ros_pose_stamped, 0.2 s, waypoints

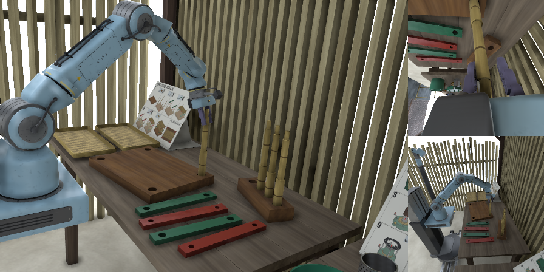R 667 82 985, 14 -31 -94, 91 42 -1, 34. Base. Camera -93 -967 1308, 56 78 -28, 82 -57 8
pose: {position: {x: 0.6666, y: 0.0816, z: 0.9847}, orientation: {x: 0.528, y: 0.831, z: -0.096, w: 0.145}}
gripper: {position: 0.0343}
base: {forward: 0.0000, left: 0.0000, turn_left: 0.000}

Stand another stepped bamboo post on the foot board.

pose: {position: {x: 0.6627, y: 0.0825, z: 1.0047}, orientation: {x: 0.527, y: 0.832, z: -0.096, w: 0.144}}
base: {forward: 0.0000, left: -0.0002, turn_left: 0.000}
